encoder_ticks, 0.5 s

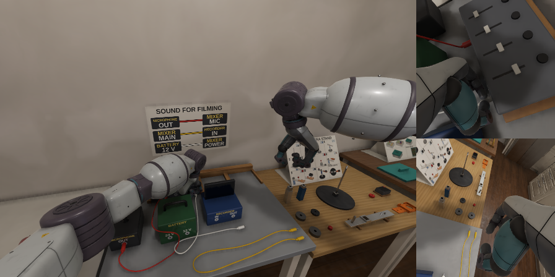R joints 136 67 -106 112 -91 111 -34, 609 -420 335, 7 25 -97, -24 -94 -26, 12, tips 24 35 134, 26 81 135, 9 54 93. L joints 95 3 -83 52 -115 88 -32, 867 -115 29, 13 -49 -86, 9 -86 50, 0, tips 24 -45 134, 27 -69 136, 9 -56 79. Torso joints 486. Base. Head -14 24. Camera 199 -22 665, 89 -21 -41, -23 -97 0
3599,2811,841,3318,1008,3313,1657,12,24,35,134,26,81,135,9,54,93,3126,2079,1103,2640,744,3047,1687,0,24,-45,134,27,-69,136,9,-56,79,486,0,0,2048,1894,2324

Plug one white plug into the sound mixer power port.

3599,2810,841,3317,1008,3313,1656,13,24,35,134,26,81,135,9,54,93,3128,2068,1105,2610,745,3042,1680,0,26,-65,122,32,-49,123,9,-56,79,486,0,0,2048,1894,2324
